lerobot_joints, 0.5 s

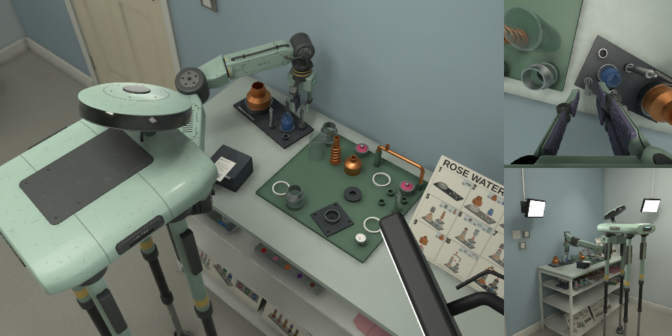R joints -55 106 85 84 -106 -96 -53, 779 111 120, 0 0 -100, -38 92 0, 29. Torso joints 598. Base. Camera -257 -909 1442, 41 53 -75, 74 -67 -7
{"j1.pos": -55.0, "j2.pos": 105.9, "j3.pos": 85.3, "j4.pos": 83.7, "j5.pos": -105.6, "j6.pos": -96.1, "j7.pos": -52.7, "grip.pos": 24, "t1.pos": 597.6, "forward.pos": 0.0, "left.pos": 0.0, "turn_left.pos": 0.0}

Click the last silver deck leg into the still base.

{"j1.pos": -49.4, "j2.pos": 110.4, "j3.pos": 83.3, "j4.pos": 85.1, "j5.pos": -110.2, "j6.pos": -97.8, "j7.pos": -60.8, "grip.pos": 26, "t1.pos": 597.1, "forward.pos": 0.0, "left.pos": 0.1, "turn_left.pos": 0.0}
